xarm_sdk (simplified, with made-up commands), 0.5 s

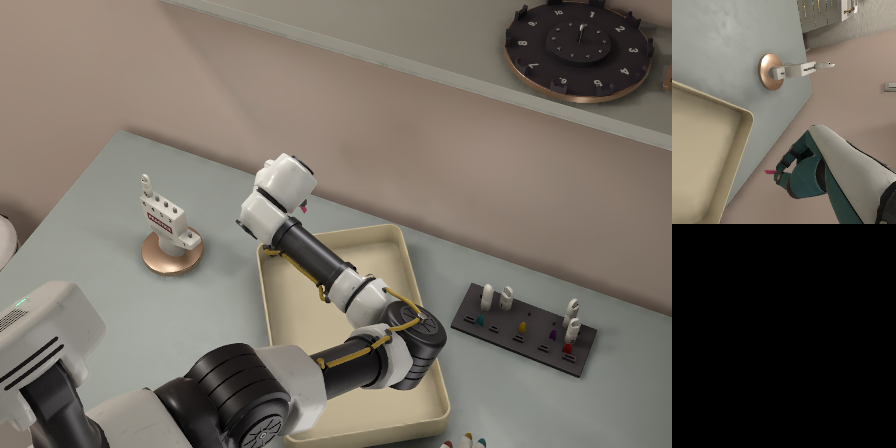R 444 -556 1012, 7 -66 -75, 86 43 -29, 0, tips 15 40 124, 16 53 126, 6 44 65, -10 42 58, -22 42 52. Base. Camera -482 25 2290, 51 -37 -78, -59 -81 -1
arm.set_servo_cartesian([444.0, -555.7, 1011.9, -158.7, 36.2, 129.4])
arm.set_gripper_position(0)
arm.move_thumb(15.0, 40.3, 124.0)
arm.move_index(16.4, 52.5, 125.6)
arm.move_middle(6.4, 44.2, 64.6)
arm.move_ring(-9.8, 41.7, 57.9)
arm.move_little(-21.8, 41.7, 52.3)
base.move(0.0, 0.0, 0.0)

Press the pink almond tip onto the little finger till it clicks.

arm.set_servo_cartesian([518.5, -489.2, 1044.5, -167.7, 32.8, 155.5])
arm.set_gripper_position(1)
arm.move_thumb(15.8, 46.8, 121.9)
arm.move_index(17.4, 45.9, 123.4)
arm.move_middle(6.4, 44.3, 64.6)
arm.move_ring(-10.0, 41.2, 58.5)
arm.move_little(-21.3, 41.3, 52.5)
